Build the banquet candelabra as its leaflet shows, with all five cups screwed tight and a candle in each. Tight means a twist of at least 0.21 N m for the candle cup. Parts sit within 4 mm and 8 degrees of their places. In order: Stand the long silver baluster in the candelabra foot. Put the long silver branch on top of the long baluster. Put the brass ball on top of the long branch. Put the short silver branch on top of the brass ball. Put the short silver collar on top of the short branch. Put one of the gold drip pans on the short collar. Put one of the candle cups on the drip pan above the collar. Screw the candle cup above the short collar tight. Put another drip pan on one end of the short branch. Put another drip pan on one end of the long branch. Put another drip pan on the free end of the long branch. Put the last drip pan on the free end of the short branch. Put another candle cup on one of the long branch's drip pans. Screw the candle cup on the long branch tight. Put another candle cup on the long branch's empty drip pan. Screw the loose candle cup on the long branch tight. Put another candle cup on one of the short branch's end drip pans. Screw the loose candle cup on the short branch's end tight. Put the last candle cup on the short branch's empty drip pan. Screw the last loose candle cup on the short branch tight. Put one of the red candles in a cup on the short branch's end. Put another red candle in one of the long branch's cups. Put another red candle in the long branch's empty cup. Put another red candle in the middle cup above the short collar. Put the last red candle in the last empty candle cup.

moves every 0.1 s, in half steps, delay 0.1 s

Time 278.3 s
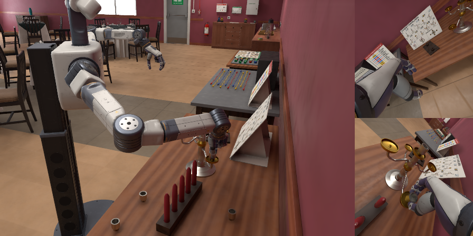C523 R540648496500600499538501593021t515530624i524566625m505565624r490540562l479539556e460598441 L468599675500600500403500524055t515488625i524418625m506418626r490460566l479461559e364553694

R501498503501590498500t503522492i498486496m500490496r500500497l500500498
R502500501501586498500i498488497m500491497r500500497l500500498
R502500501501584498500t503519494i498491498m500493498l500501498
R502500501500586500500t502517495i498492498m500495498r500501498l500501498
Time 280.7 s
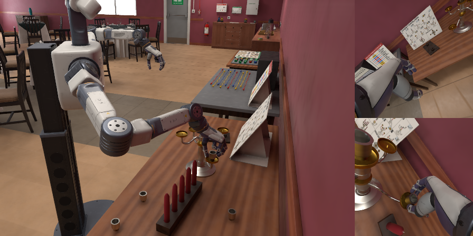C523 R540648497500600499595501531033t514522624i524570625m506570624r490543556l478541551e454596436 L468599675500600500403500524055t515488625i524418625m506418626r490460566l479461559e364553694

R502498497502416501500i500501500m501502501r500499505l500499504
R501500498502418501500i500501500r500499503l500499503
R503500499503414499500r500500502l500500502
R501500498501410498500r500500502
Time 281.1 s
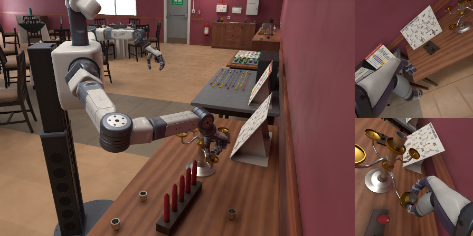C523 R540648496500600499561501579035t514522624i524571625m506571625r490541562l478540556e456595437 L468599675500600500403500524055t515488625i524418625m506418626r490460566l479461559e364553694

R500500500500404500500r500500502
R502500501500396500500r500500502l500500502
R501500503500390500500r500500502
R499502502499386502500r500500502e583492589
